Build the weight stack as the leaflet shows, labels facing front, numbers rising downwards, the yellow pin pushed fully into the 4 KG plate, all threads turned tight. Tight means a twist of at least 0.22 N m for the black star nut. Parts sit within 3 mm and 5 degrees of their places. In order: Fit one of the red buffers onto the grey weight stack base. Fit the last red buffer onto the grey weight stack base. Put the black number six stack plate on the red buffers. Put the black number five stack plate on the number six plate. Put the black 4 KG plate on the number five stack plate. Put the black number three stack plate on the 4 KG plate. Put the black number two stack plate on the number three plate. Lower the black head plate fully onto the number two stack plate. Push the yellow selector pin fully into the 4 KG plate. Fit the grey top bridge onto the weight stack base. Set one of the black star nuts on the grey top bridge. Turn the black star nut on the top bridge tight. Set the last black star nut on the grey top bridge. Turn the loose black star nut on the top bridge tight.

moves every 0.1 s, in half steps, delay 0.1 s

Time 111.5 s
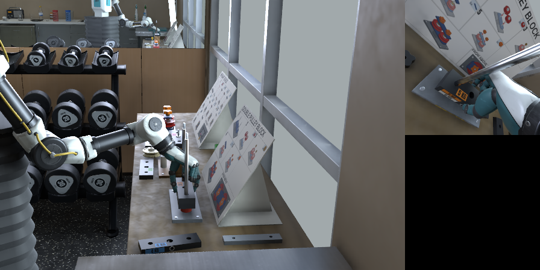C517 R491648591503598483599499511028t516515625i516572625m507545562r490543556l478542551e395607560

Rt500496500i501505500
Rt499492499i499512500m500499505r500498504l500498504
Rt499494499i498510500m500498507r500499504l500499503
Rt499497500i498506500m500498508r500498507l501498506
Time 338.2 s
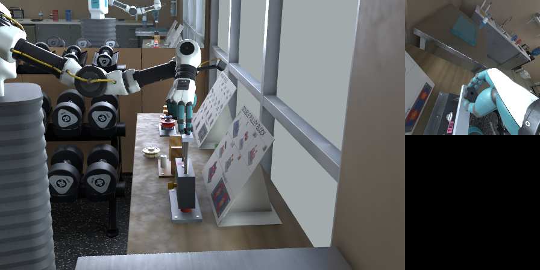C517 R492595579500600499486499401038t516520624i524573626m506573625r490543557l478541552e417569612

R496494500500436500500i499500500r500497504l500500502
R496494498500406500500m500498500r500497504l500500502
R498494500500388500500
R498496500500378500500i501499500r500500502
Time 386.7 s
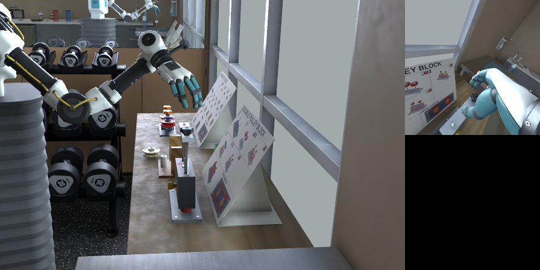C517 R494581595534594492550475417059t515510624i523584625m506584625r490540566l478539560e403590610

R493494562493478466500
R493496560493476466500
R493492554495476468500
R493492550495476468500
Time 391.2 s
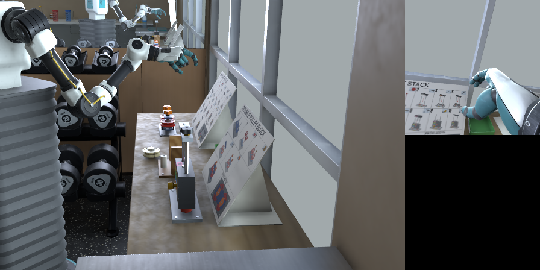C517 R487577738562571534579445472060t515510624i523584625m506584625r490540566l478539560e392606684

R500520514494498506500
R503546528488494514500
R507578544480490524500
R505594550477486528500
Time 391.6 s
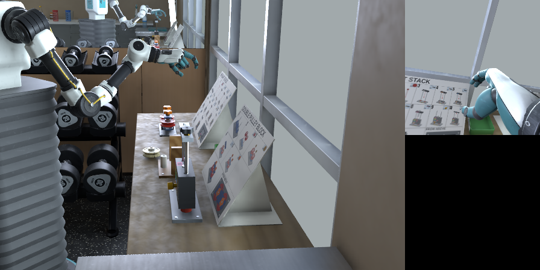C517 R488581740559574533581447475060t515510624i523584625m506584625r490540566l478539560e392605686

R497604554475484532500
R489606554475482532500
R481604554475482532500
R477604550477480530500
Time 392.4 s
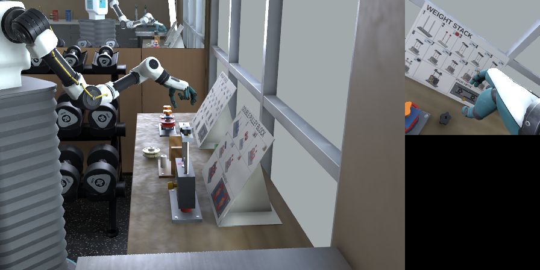C517 R482623759518597514598481508060t515510624i523584625m506584625r490540566l478539560e390601699

R468584521482484524500
R476568512486490516500
R486536504492494508500
hold
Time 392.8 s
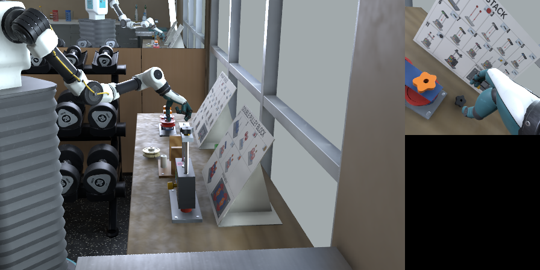C517 R476640763501600501598498520060t515510624i523584625m506584625r490540566l478539560e391598704

hold
R498496498
hold
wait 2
R504520494500502500500
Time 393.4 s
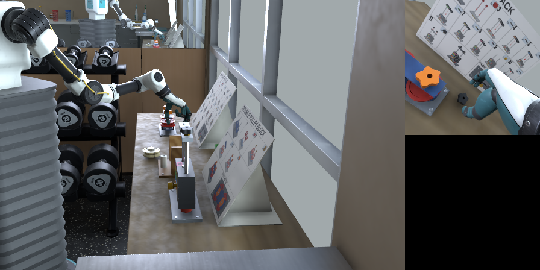C517 R476642763500600500598500522060t515510624i523584625m506584625r490540566l478539560e391597705

R510542488500504500500
R510562488
R506560492
R500552496
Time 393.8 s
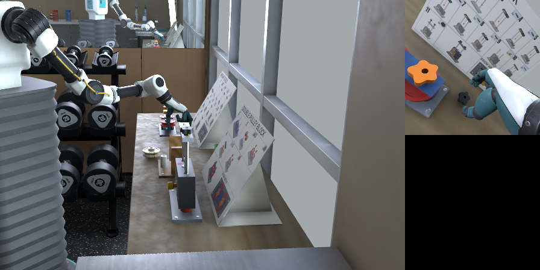C517 R477649761500600500598500520060t515510624i523584625m506584625r490540566l478539560e392597704

R498538500
R496520500
R496506500
hold
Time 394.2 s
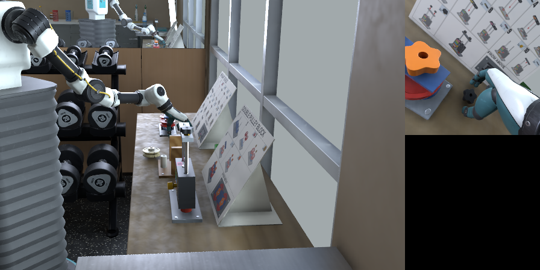C517 R478658761500600500598500520060t515510624i523584625m506584625r490540566l478539560e393596705

Rt500507500i500495500m500495500
hold
Ri500495500m500495500
Rt500504500i500495500m500495500
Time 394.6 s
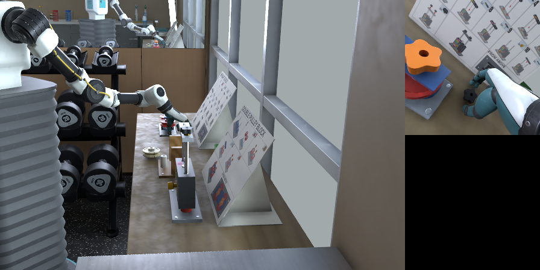C517 R478658761500600500598500520051t515514624i523580625m506581625r490540566l478539560e393596705

Rt500504500m500495500
Ri500496500m500495500
Rt500504500i500496500m500495500
Rt500504500i500496500m500495500
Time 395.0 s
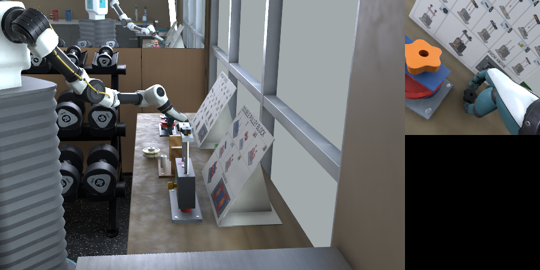C517 R478658761500600500598500520041t515519624i523575625m506575625r490540566l478539560e393596705

Rt500504500i500496500m500495500
Rt500504500i500496500m500495500
Rt500504500i500496500m500495500
Rt500504500i500496500m500495500
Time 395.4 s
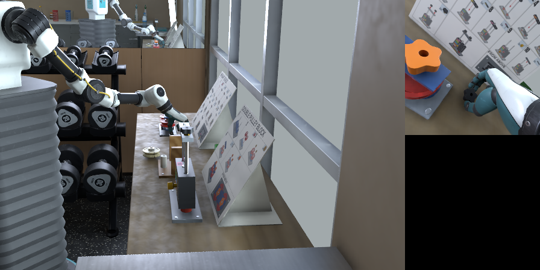C517 R478658761500600500598500520031t515523624i523570625m506569625r490540566l478539560e393596705

Rt500499500i500499500m500500499
Rt500508498i500498499m500496498r500500499l500500499
Rt501517496i499494499m500493497r500500497l500500497
Rt502523494i499491498m500490497l501500497
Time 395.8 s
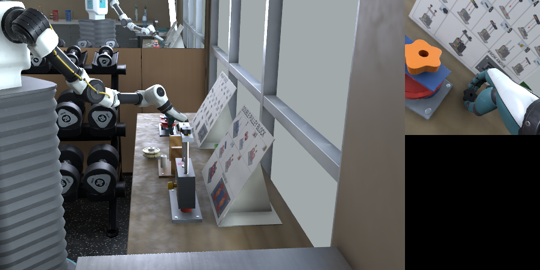C517 R478658761500600500598500520029t515524624i523568625m506567625r490540566l478539560e393596705

Rt502520494r500500497
Rt502520494i499489497m499488496r500500497l501501498
Rl501500498
Rr500500497l500500498
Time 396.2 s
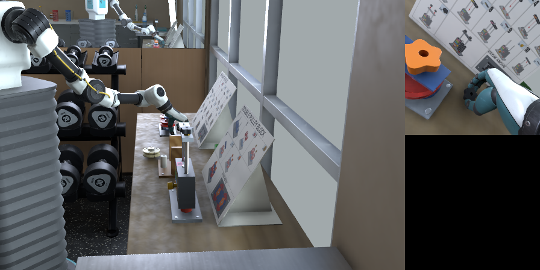C517 R478658761500600500598500520025t516527624i524568625m506566625r490540562l479540556e393596705

Ri498489497m500491497r500500497l500500498
hold
R498488500t501520494r500501497l500501498
R498474500t500516495i498490497m501492497l500501498
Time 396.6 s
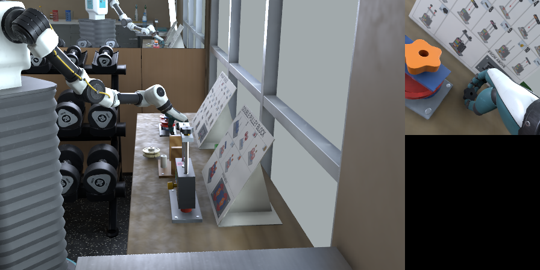C517 R478658761500600500598500520024t516527624i524568625m505565625r491540559l479540554e393596705

R500454500t500513497i498492498m501494498
R502438498500498500500r499501499l500501499
R518424494498490500500l500501499
R542412489496478502500t500514496r499502499
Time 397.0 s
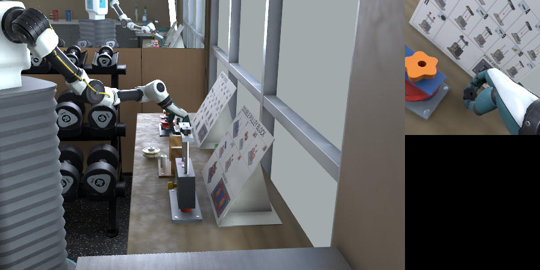C517 R478652761500600500598500520025t516526624i524568625m506565625r490541557l478541552e392597704

R562404483492468502500t500515496
R572398477492464502500t500516496i498491498m500493498
R567400473492462500500t501517495m500492497
R565396467492462500500
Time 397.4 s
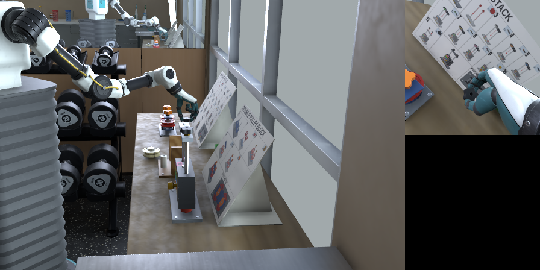C517 R488635758499600496593502537025t515527624i524568625m506565625r490543556l478542551e402591703

R553406465494466500500i498490497
R541420469496474500500
R524446478498482500500
R510470490t500514497i499492498m500494498
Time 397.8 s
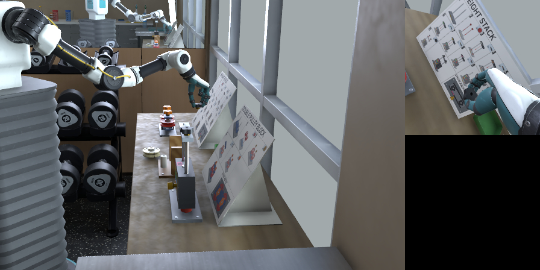C517 R500618752501600492582504557024t516527624i524567625m506565625r490543556l478542551e413582700

hold
Rt500514496
Ri498492498
B500500499
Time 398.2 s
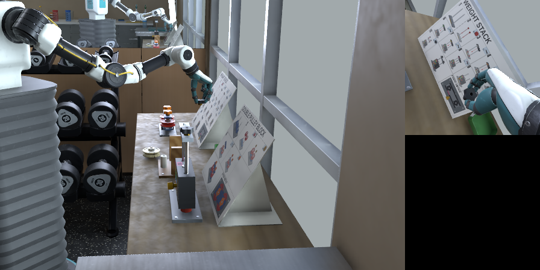C517 R501615751501600491580505560025t515527624i524567625m506565625r490543556l478542551e415580700

B500500492
B500500479
B501500464
B501500450
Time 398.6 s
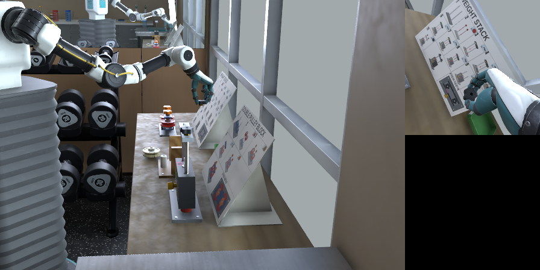C517 R503615746501600491581505558025t515527624i524567625m506565625r490543556l478542551e415580697

B501499438
R496496498 B500499429
B500499424
B501499423
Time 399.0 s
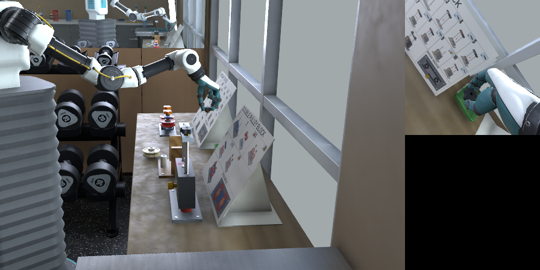C517 R510615714499600491590505544025t515527624i524567625m506565625r490543556l478542551e415580681

B501499425
B501500431
R498496504 B500500441
B500500452
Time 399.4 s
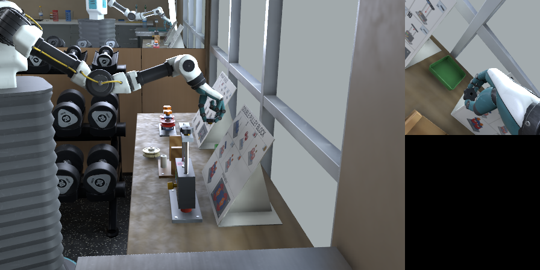C517 R511615674497600492597505524025t515527624i524567625m506565625r490543556l478542551e411580661

B500499465
B501500481
R498496500498500500500
hold
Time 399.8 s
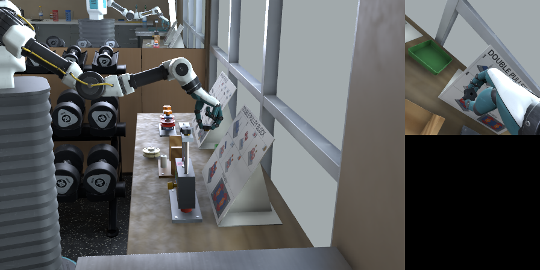C517 R508615653497600492599504513025t515527624i524567625m506565625r490543556l478542551e407580651

hold
hold
hold
R496496500
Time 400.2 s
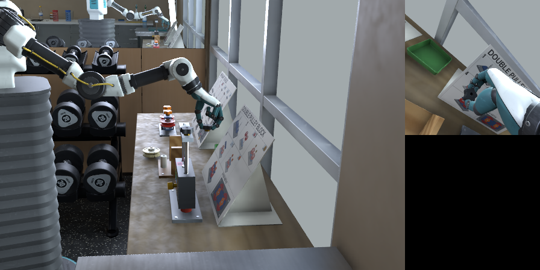C517 R508615654497600491599505513025t515527624i524567625m506565625r490543556l478542551e407580652

hold
hold
hold
hold
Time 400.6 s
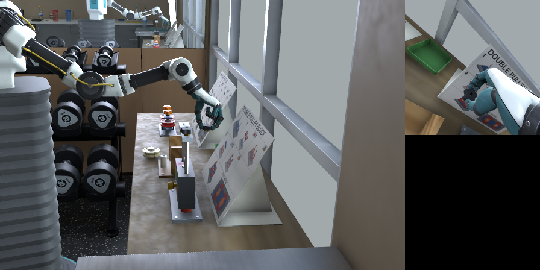C517 R508615653497600491599505513025t515527624i524567625m506565625r490543556l478542551e407580652

R498494498
R500482480494494500500
R505466456490486498500
R509450430484478498500
R510442410484472498500
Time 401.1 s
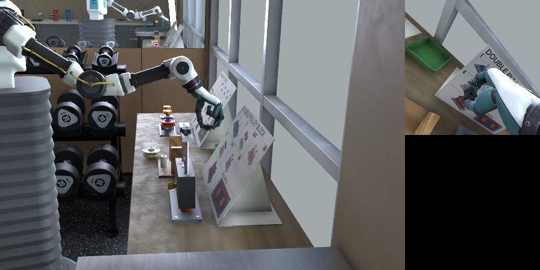C517 R509612650497599488598505517025t515527624i524567625m506565625r490543556l478542551e408579650

R506440400486466500500
R500444394490462500500
R492450392498462502500t501516496i498490497m501493498
R484458392504462504500t501518495i498489497m501492497
